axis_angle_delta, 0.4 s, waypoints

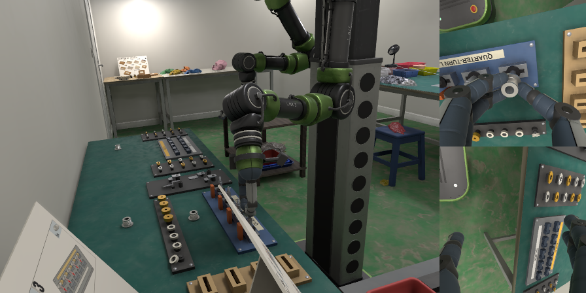R 225 -200 122, 47 6 -88, 87 12 47, 126, tips 0 -75 146, 12 74 147, -12 74 147. L 440 394 80, -2 -8 -100, 30 95 -8, 10, tips 0 13 145, 12 -14 146, -12 -14 146. Base. Camera 707 1006 450, -30 -90 -31, -94 33 -6

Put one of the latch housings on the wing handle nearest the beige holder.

right position: 0.0 0.0 0.0; index: 0.0 0.0 0.0; middle: 0.0 0.0 0.0
left position: 0.0 0.0 -1.1; gripper: 0.0; thumb: 0.0 -0.9 -0.3; index: 0.0 0.8 -0.3; middle: 0.0 0.7 -0.3
base: 0.0 0.0 0.0
